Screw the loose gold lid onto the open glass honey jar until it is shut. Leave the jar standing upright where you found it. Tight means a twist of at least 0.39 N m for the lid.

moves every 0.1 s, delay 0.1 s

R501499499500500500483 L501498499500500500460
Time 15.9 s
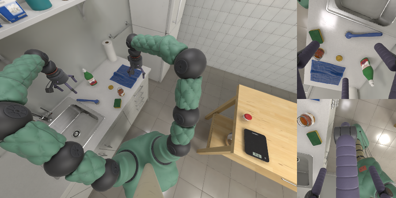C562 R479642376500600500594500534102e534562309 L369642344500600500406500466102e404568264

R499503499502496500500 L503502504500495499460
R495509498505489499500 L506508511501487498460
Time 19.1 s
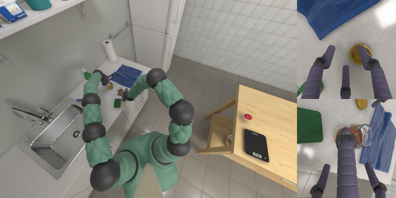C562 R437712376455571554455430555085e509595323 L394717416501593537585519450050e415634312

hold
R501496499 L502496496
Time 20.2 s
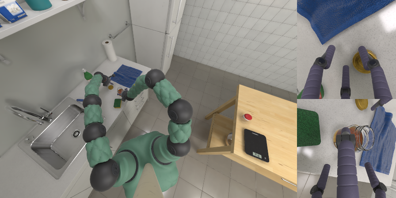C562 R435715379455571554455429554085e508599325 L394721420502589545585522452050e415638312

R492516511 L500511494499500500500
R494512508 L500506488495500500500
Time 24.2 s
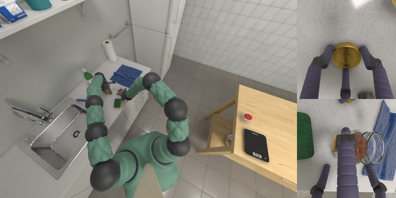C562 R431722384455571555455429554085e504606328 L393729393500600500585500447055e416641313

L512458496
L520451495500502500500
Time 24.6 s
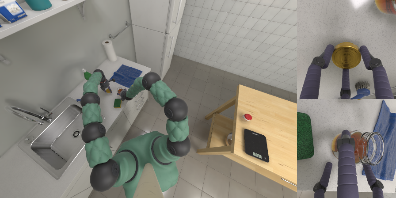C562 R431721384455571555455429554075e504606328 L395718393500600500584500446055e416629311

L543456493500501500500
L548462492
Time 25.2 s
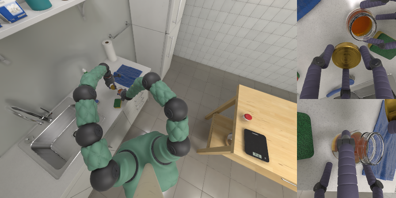C562 R431721384455571555455429554074e504606328 L415701390499600501583501444055e422607308

L530504495500501499500
L519506496
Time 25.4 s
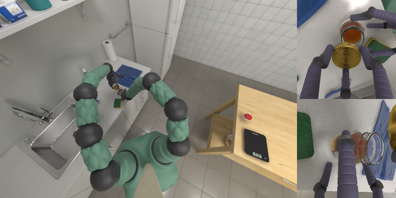C562 R431721384455571555455429554074e504606328 L422700389500600501582501443055e424605308

hold
hold
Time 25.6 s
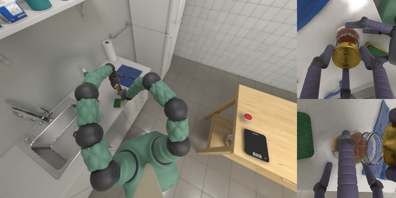C562 R431721384455571555455429554074e504606328 L426701389500600500582500443055e426605308

hold
hold
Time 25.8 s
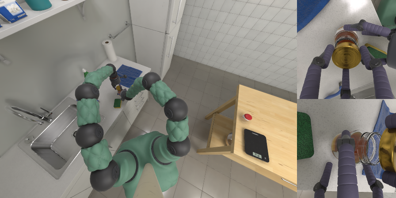C562 R431721384455571555455429554074e504606328 L427702389500600500582500443055e426605308

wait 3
L500499500
hold
hold
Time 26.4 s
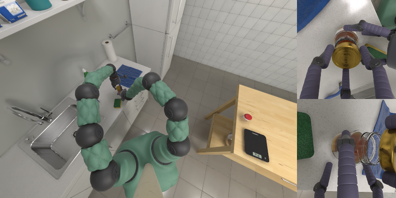C562 R431721384455570555455429554074e504606328 L427702389500600500582500443055e426605308

hold
hold
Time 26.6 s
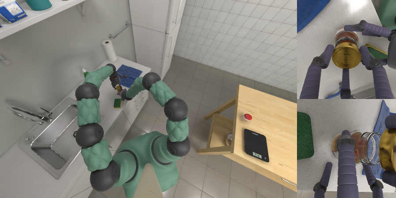C562 R431721384455570555455429554074e504606328 L427702389500600500582500443055e426605308

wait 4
L501499499
L501502499
L501504499499500501500
L501506499
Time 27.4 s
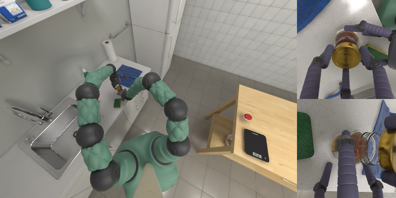C562 R431721384455570555455429554074e504606328 L427702389500600500582500443055e426605308

L501506499
L501506499
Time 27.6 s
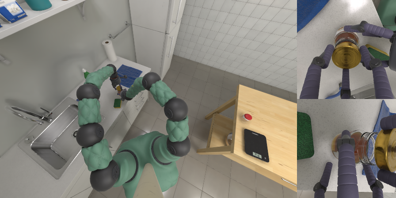C562 R431721384455570555455429554074e504606328 L427704389500600500582500443055e427606309

L500506499
L500506499
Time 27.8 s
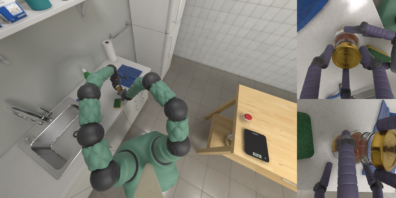C562 R431721384455570555455429554074e504606328 L427705389500600499582500443055e427607309

L500506499
L501507499
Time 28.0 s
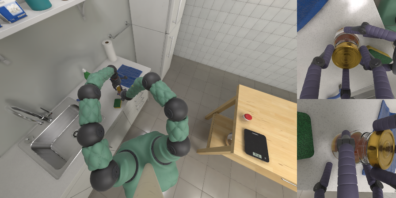C562 R431721384455570555455429554074e504606328 L427706389500600500582500443055e427608309

L501507498
L501507498
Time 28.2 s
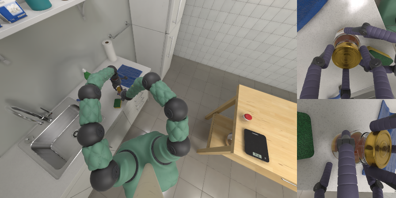C562 R431721384455570555455429554074e504606328 L427707389500600500582500443055e427608309

L500506498
L500504498
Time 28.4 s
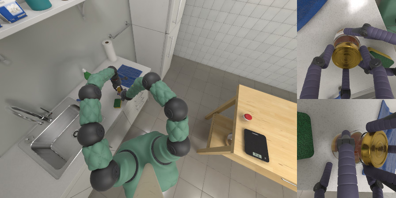C562 R431721384455570555455429554074e504606328 L427708389500600500582500443055e427609310

L500498499
hold
hold
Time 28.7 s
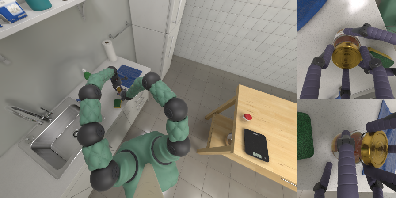C562 R431721384455570555455429554074e504607328 L427708389500600500582500443055e426609310

R501498499
hold
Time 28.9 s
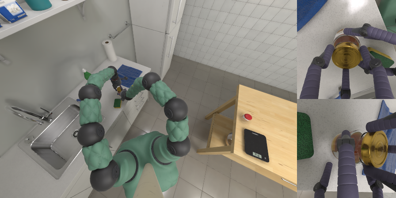C562 R431721384455570555455429554074e504606328 L427708389500600500582500443055e427609310

hold
L500499498500511500500
L500499498500523500500
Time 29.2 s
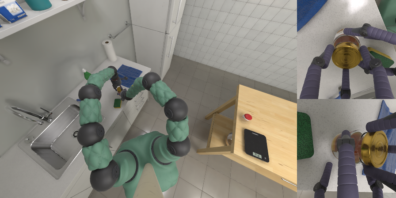C562 R431721384455571555455429554074e504606328 L427708389500600500582500442055e427609310

L500500498500541501500
L500500499500555501500
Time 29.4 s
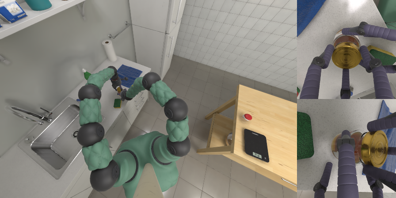C562 R431721384455570555455429554074e504606328 L427708389500600500574500432055e427609310

L500501499500566500500
L500501499500573500500
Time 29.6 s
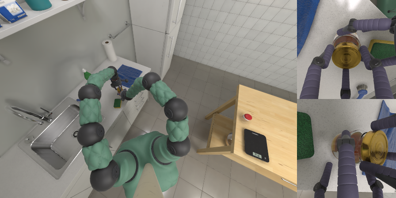C562 R431721384455571555455429554074e504606328 L427708389500600500551500414055e427609310

L500501499500576500500
L500501499500577500500
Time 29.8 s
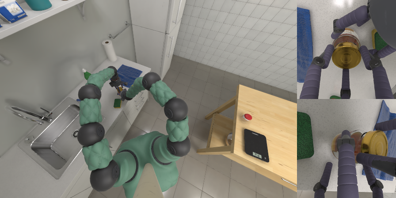C562 R431721384455571555455429554074e504606328 L427708389500600500514500401055e426609310

L500501499500578500500
L501501499500578500500
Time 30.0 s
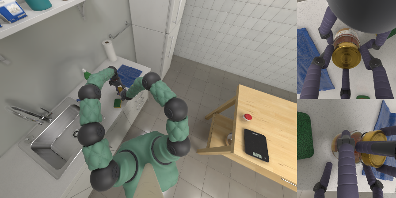C562 R431721384455571555455429554074e504606328 L427708389500600500473500404055e426609310

L501501498500578500500
L501501498500578500500
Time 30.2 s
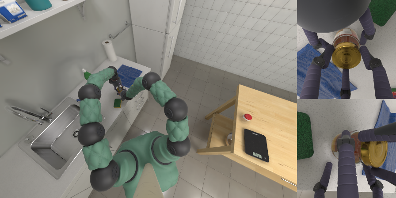C562 R431721384455571554455429554074e504606328 L427708389500600500437500423055e426609310

L501501498500578500500
L500500498500578500500
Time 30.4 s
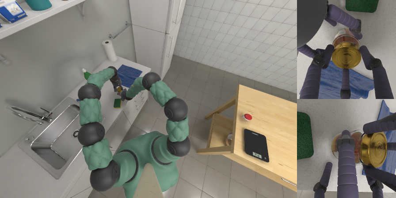C562 R431721384455571555455429554074e504606328 L427708389500600500411500455055e426609310

L500500499500578500500
L500501499500578500500
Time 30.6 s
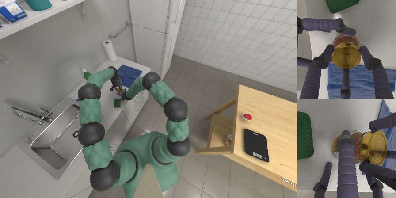C562 R431721384455571555455429554074e504606328 L427708389500600500400500495055e426608310

L500500499500578500500
L501500498500578500500
